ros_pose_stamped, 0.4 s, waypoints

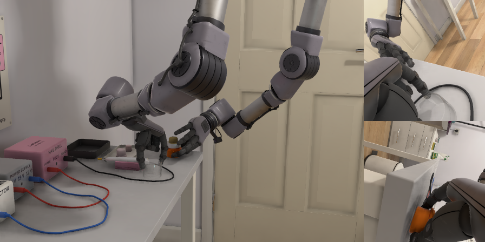R 353 72 19, 55 73 -40, -79 62 4, 69, tips 20 35 126, 24 85 126, 5 153 102, -20 145 97, -43 116 92. L 262 244 39, 0 0 -100, -1 100 0, 30, tips 15 -14 124, 23 -72 126, 5 -45 63, -12 -43 56, -28 -40 51. Base. Camera -679 1114 455, 67 -70 -23, -72 -69 0
right_pose: {position: {x: 0.3527, y: 0.0720, z: 0.0189}, orientation: {x: -0.356, y: 0.757, z: 0.255, w: 0.485}}
right_gripper: {position: 0.0692}
right_thumb: {thumb_x: 0.0195, thumb_y: 0.0349, thumb_z: 0.1255}
right_index: {index_x: 0.0239, index_y: 0.0850, index_z: 0.1258}
right_middle: {middle_x: 0.0050, middle_y: 0.1531, middle_z: 0.1018}
right_ring: {ring_x: -0.0201, ring_y: 0.1446, ring_z: 0.0974}
right_little: {little_x: -0.0429, little_y: 0.1161, little_z: 0.0924}
left_pose: {position: {x: 0.2624, y: 0.2436, z: 0.0387}, orientation: {x: -0.005, y: 1.000, z: -0.001, w: 0.001}}
left_gripper: {position: 0.0297}
left_thumb: {thumb_x: 0.0151, thumb_y: -0.0140, thumb_z: 0.1242}
left_index: {index_x: 0.0228, index_y: -0.0723, index_z: 0.1255}
left_middle: {middle_x: 0.0050, middle_y: -0.0451, middle_z: 0.0628}
left_ring: {ring_x: -0.0118, ring_y: -0.0426, ring_z: 0.0556}
left_little: {little_x: -0.0278, little_y: -0.0402, little_z: 0.0506}
base: {forward: 0.0000, left: 0.0000, turn_left: 0.000}

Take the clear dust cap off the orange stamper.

right_pose: {position: {x: 0.3527, y: 0.0719, z: 0.0188}, orientation: {x: -0.355, y: 0.757, z: 0.254, w: 0.485}}
right_gripper: {position: 0.0539}
right_thumb: {thumb_x: 0.0223, thumb_y: 0.0555, thumb_z: 0.1190}
right_index: {index_x: 0.0224, index_y: 0.0662, index_z: 0.1241}
right_middle: {middle_x: 0.0050, middle_y: 0.1525, middle_z: 0.1024}
right_ring: {ring_x: -0.0198, ring_y: 0.1446, ring_z: 0.0975}
right_little: {little_x: -0.0434, little_y: 0.1170, little_z: 0.0914}
left_pose: {position: {x: 0.2609, y: 0.2436, z: 0.0339}, orientation: {x: -0.014, y: 1.000, z: -0.001, w: 0.001}}
left_gripper: {position: 0.0149}
left_thumb: {thumb_x: 0.0161, thumb_y: -0.0211, thumb_z: 0.1242}
left_index: {index_x: 0.0218, index_y: -0.0654, index_z: 0.1245}
left_middle: {middle_x: 0.0050, middle_y: -0.0452, middle_z: 0.0628}
left_ring: {ring_x: -0.0116, ring_y: -0.0424, ring_z: 0.0560}
left_little: {little_x: -0.0274, little_y: -0.0395, little_z: 0.0513}
